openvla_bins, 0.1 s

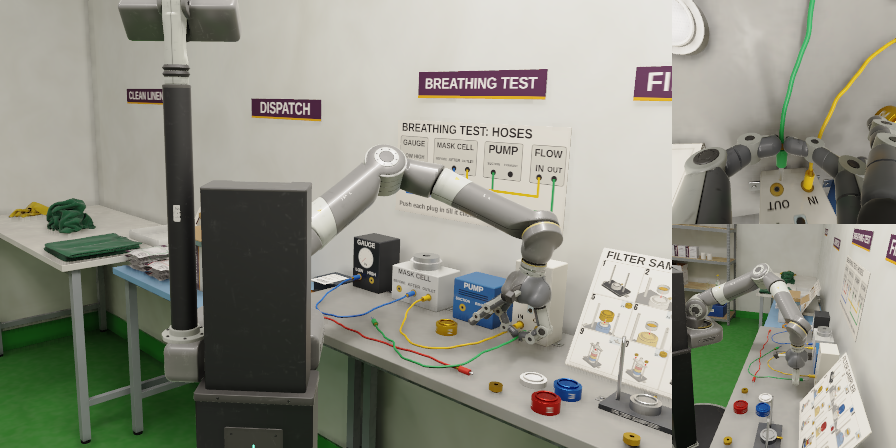R 447 278 1574, -10 93 34, -69 -31 65, 2, tips 0 -16 158, 30 111 167, 0 9 161, -30 111 168. Base. Camera 616, 1 -98 -19

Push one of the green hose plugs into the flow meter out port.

128 129 128 128 128 128 0 128 128 128 128 126 129 128 128 128 128 126 130 128 128 128
